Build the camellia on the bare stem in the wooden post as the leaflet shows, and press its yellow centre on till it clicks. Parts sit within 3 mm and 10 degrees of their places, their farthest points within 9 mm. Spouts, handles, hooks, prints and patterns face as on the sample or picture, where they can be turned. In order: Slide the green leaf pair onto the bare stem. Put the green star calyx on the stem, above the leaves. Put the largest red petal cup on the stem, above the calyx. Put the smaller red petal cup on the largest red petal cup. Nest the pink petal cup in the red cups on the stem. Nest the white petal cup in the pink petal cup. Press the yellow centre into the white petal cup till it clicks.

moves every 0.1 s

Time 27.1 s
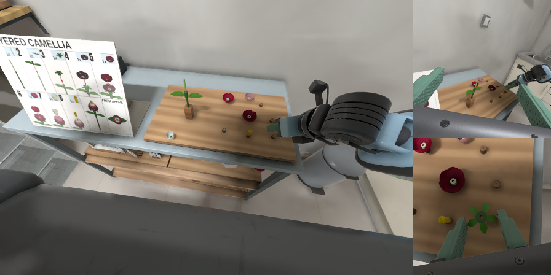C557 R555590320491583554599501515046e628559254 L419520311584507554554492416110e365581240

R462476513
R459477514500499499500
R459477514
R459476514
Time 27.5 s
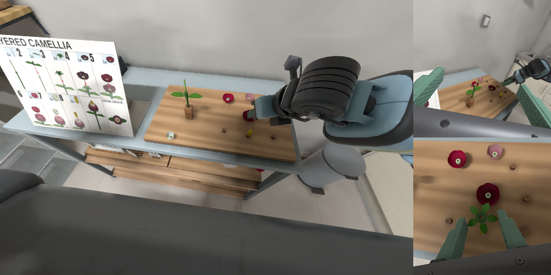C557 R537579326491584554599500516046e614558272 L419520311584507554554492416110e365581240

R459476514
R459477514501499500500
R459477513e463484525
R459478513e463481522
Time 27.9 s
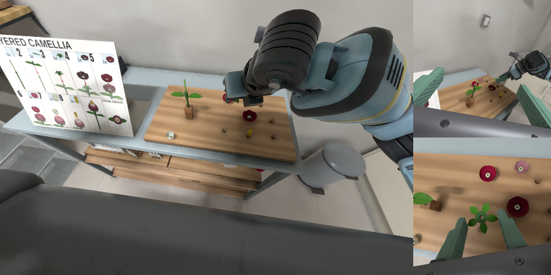C557 R519569332491583554599500517046e596551285 L419520311584507554554492416110e365581240

R459478514
R460480513500499500500
R461482513
R463486512
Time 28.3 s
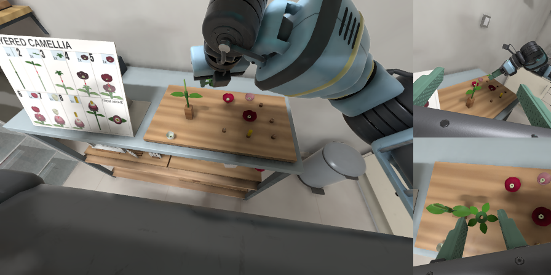C557 R501561338491584554598500518046e578544292 L419520311584507554554492416110e365581240

R469490510
R478495507
R487498505
R495500502
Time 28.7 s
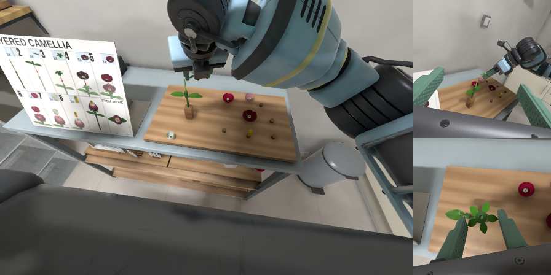C557 R493559341490584554598500518046e568540294 L419520311584507554554492416110e365581240

hold
hold
hold
R495501501
R489502503
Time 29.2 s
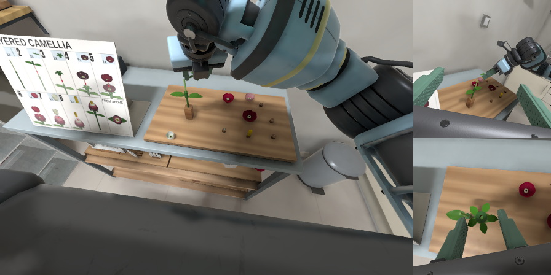C557 R492559341490583554598500518046e567540294 L419520311584507554554492416110e365581240

R483501504
R481500504
R483501504
R488502504
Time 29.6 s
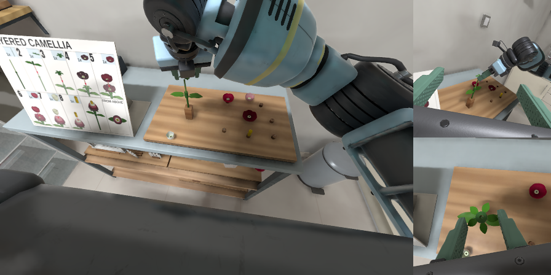C557 R484559343490584554598500518046e560539294 L419520311584507554554492416110e365581240

R494503502
R498504500
R499505500
R500506500
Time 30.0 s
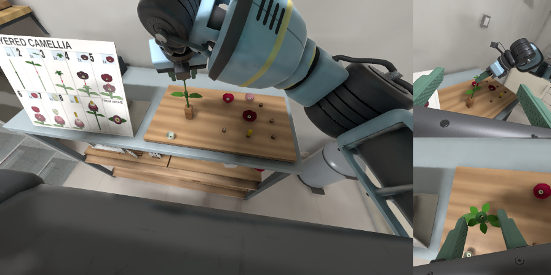C557 R483561343490583554598500518046e558540294 L419520311584507554554492416110e365581240

R500508500
R500510500
R500514500
R500517500
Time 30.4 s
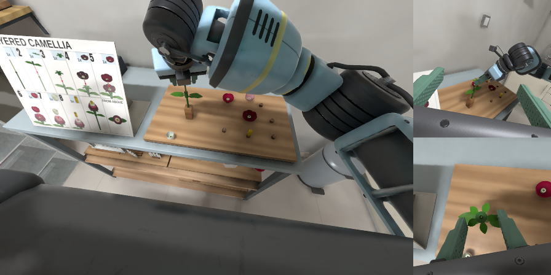C557 R483566343490583554598500518046e559543294 L419520311584507554554492416110e365581240

R500517500
R500516500
R500511500
R501508500
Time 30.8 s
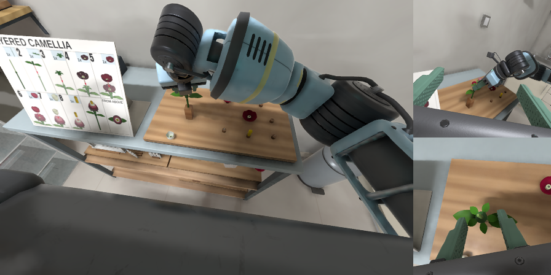C557 R482572343490583554598500518046e559546294 L419520311584507554554492416110e365581240

hold
R500501500
hold
hold
R500500500500500500527
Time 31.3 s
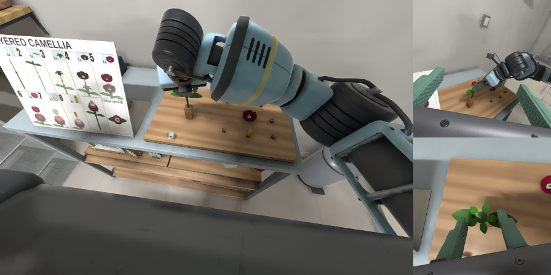C557 R483573343490583554598500518046e560547294 L419520311584507554554492416110e365581240

R500498500
R500492500
R500484500
R500475500
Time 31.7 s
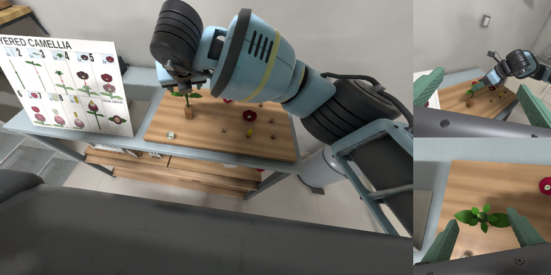C557 R483570343490583554598500518073e559545294 L419520311584507554554492416110e365581240

R503468500
R518473500
R534484500
R544501499500501501500
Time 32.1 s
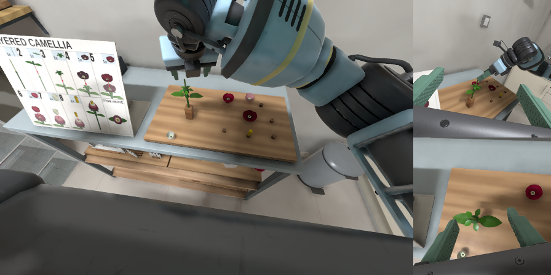C557 R490559343490583555598500518073e565540294 L419520311584507554554492416110e365581240

R547514499
R547522499501501500500
R546525499
R545527499501501500500
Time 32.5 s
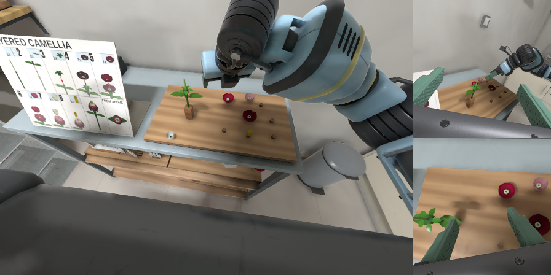C557 R511567343490582556599500516073e585548290 L419520311584507554554492416110e365581240

R544527499
R544528499500501500500
R544527499501502500500
R539527499
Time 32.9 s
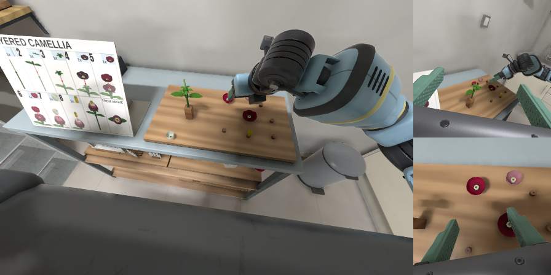C557 R531579342491582557599500515073e603556280 L419520311584507554554492416110e365581240

R532525499
R521521499
R511515500
R504508501
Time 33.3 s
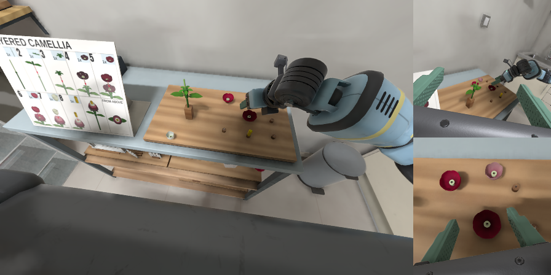C557 R541588342492581557599500514073e611560273 L419520311584507554554492416110e365581240

R501503500
hold
hold
R500507500500500500497
